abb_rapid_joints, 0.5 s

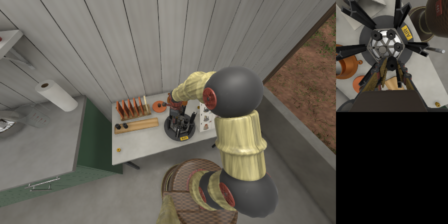R joints -19 3 37 104 -1 36 123, 472 154 154, -1 -1 -100, -97 23 0, 31. Torso joints 186. Base. Camera 47 196 923, 54 1 -84, 3 -100 0
MoveAbsJ [-19.3,3.4,36.7,104.0,-0.8,36.2,123.5], vmax, fine, tool0;
g_MoveTo 31.3;
Set_torso [185.8];
Set_base [0.0,0.0,0.0];

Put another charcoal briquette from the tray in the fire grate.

MoveAbsJ [-19.3,5.1,38.4,103.7,-0.8,32.7,123.6], vmax, fine, tool0;
g_MoveTo 25.7;
Set_base [0.1,-0.1,0.0];
